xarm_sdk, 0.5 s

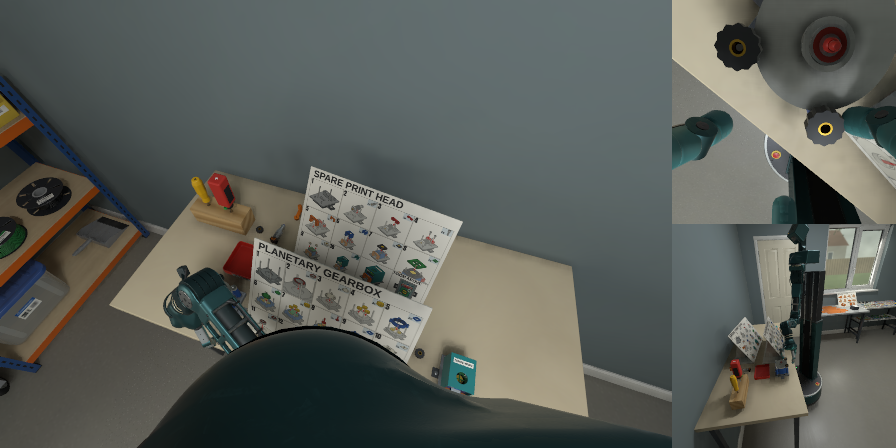R 395 244 96, 0 0 -100, -33 -94 0, 82, tips 0 -48 152, 45 26 153, -41 24 152. Base. Camera 102 -16 861, 55 -13 -83, -23 -97 0
arm.set_servo_cartesian([395.1, 244.2, 95.6, -179.9, 0.0, -19.2])
arm.set_gripper_position(473)
arm.move_thumb(0.0, -47.9, 151.9)
arm.move_index(45.5, 26.3, 152.6)
arm.move_middle(-41.5, 24.0, 152.4)
base.move(0.0, 0.0, 0.0)

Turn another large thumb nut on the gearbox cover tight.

arm.set_servo_cartesian([379.4, 282.7, 95.6, -180.1, 0.0, -19.4])
arm.set_gripper_position(453)
arm.move_thumb(0.0, -47.6, 151.9)
arm.move_index(39.8, 23.5, 152.6)
arm.move_middle(-41.9, 23.9, 152.4)
base.move(0.2, 0.0, 0.0)
